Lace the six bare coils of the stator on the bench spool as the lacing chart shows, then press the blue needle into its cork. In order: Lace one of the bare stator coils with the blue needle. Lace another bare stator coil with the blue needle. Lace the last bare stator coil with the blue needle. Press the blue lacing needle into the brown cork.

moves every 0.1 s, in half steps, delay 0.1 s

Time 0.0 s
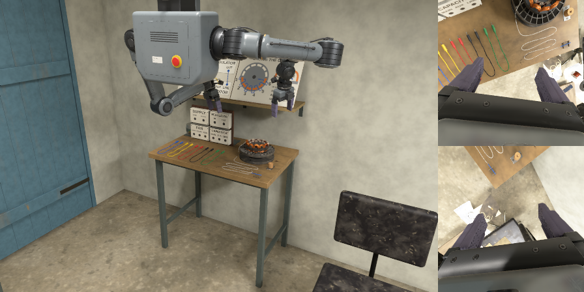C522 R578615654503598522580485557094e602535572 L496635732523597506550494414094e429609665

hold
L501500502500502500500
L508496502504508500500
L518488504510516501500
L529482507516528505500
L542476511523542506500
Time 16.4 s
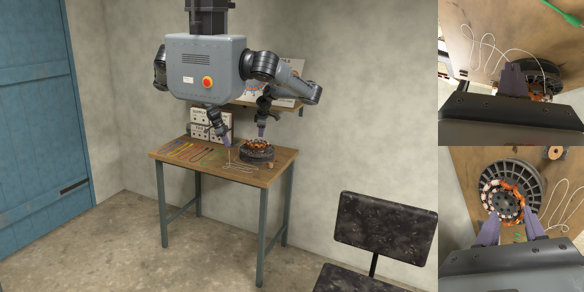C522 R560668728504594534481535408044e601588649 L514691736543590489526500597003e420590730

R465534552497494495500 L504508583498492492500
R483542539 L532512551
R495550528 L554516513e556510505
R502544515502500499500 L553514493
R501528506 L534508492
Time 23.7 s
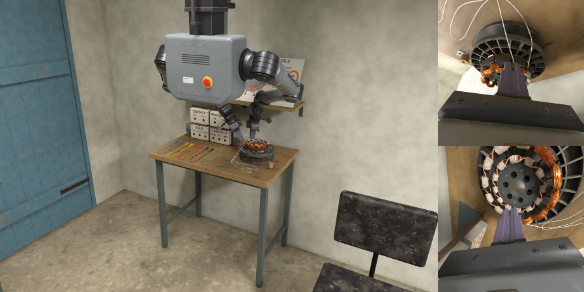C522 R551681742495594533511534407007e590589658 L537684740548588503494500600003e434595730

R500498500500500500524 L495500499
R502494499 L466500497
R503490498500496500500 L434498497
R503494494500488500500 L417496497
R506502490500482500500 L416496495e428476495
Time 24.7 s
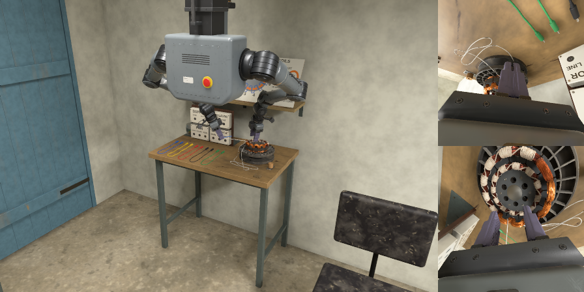C522 R554681739489594532531534411044e595587655 L503681739542590510493493599003e405585727

L395484493511498512500
L391484495511498512500
L393484494512498514500
L395484493514498513500
L393484494513498511500
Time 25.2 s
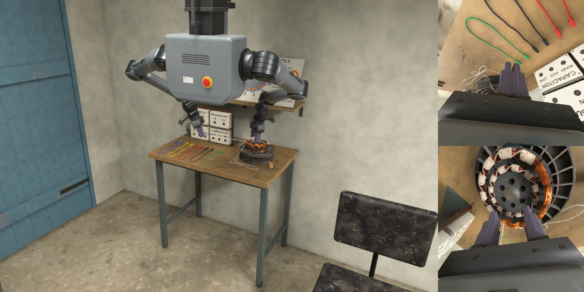C522 R555681738488594531536533413044e596586656 L473676737531593522492480598003e385573718

L391484495511498512500
L393482494512498514500
L393482494514498513500
L393482494513496511500
L393482494508496514500
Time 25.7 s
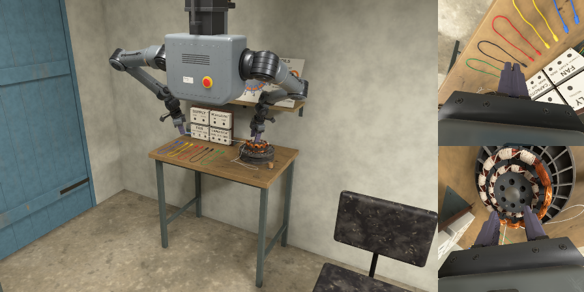C522 R555681738488594531535533413044e596586656 L439670735518592535494466594003e368553703

L393482494505494518500
L393482494501494518500e481450458
L390484494499492519500e482452457
L389482495499492519500
L389482492500492521500
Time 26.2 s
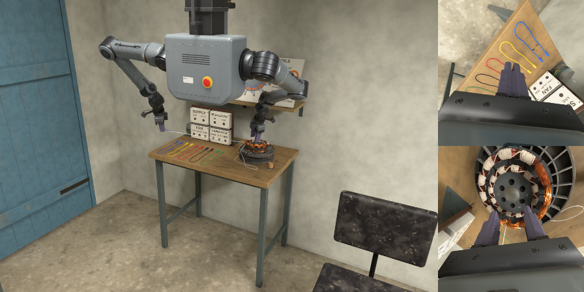C522 R555681738488594531535533413044e596586656 L412666734503592538494462592003e363541694

L389482492499492522500
L390480494498492520500
L390480494499492519500
L392480493500492521500
L392480493500492521500e500476479
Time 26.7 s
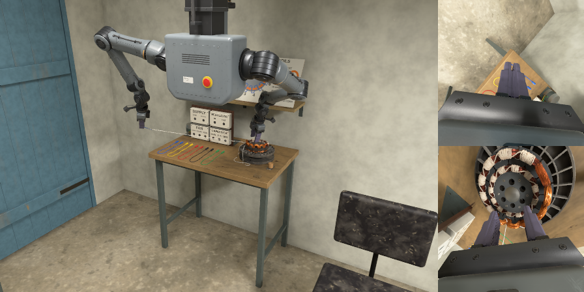C522 R555681738488594531535533413044e596586656 L381660732482591537495462592003e362529686

L390480494499490519500e500480479
L390480494499492519500e502480483
L392480493498494517500
L394480492495494512500
L394480492494494510500
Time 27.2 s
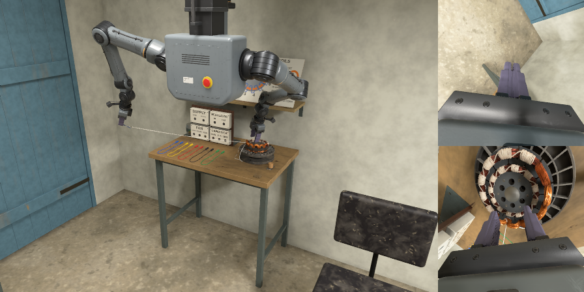C522 R555681738488594531535533413044e596586656 L351655731464587534495461592003e363523681

L392482493493496508500
L395482493495496507500
L395480493495494507500
L394480492493494508500
L394482492492496507500
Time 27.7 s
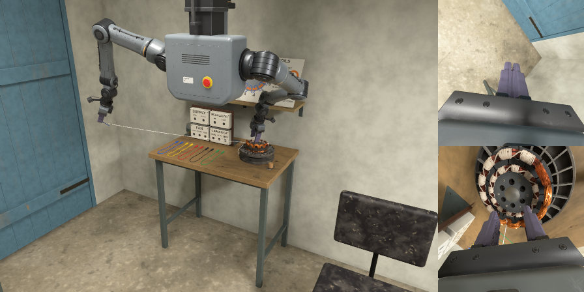C522 R555681738488594531535533413044e596586656 L321650729455585528493466594003e363521681

L395482493492496507500
L395480493493496508500e495522507
L395480493495496507500
L394480492495496507500
L394480492493496508500
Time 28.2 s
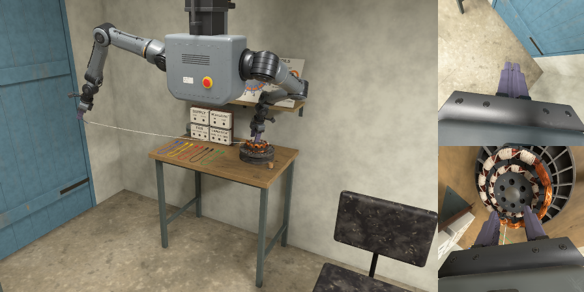C522 R555681738488594531535533413044e596586656 L291644727449584520491471595003e362526684

L394482492493494508500
L399482493495494507500
L429486497497498506500
L460492498498500504500
L483498498499498503500
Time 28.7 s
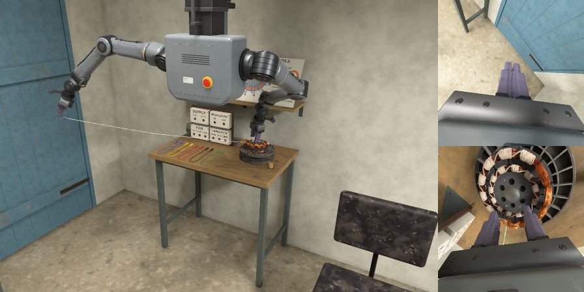C522 R555681738488594531535533413044e596586656 L265639725443581514489476597003e362539690

L495498499
hold
hold
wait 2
R497500499
L497500499
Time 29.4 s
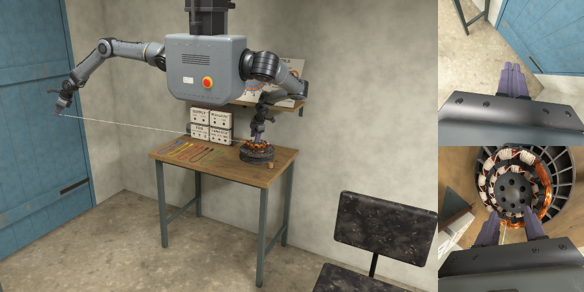C522 R555681738488594531535533413044e596586656 L262639725442580513489476597003e362541691

hold
hold
hold
L541510499501502497500
L586518501504504495500
L604522505506504494500
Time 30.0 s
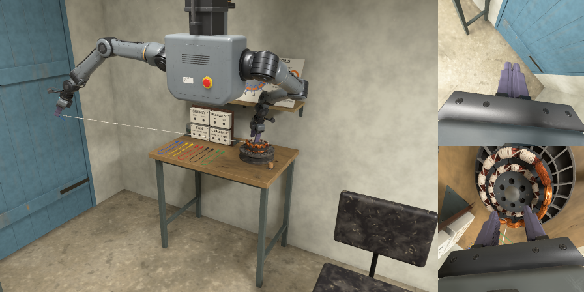C522 R555681738488594531535533413044e596586656 L266640725443581514489476596003e362539690

L607524506507504492500
L606524504507506492500
L603522503505506493500
L604524505505504493500
L604524505507504492500
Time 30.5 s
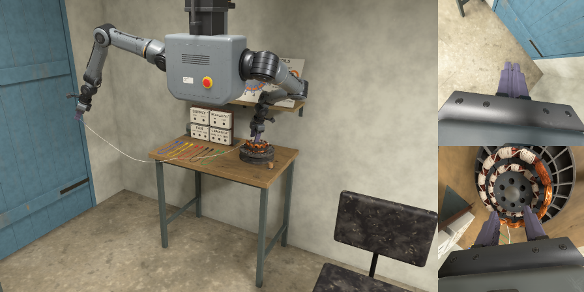C522 R555681738488594531535533413044e596586656 L294646725448583521492471595003e363525684

L603522503507504492500
L603522503505504493500e498492485
L603522503505504493500
L602522501507504492500
L602524501507504492500
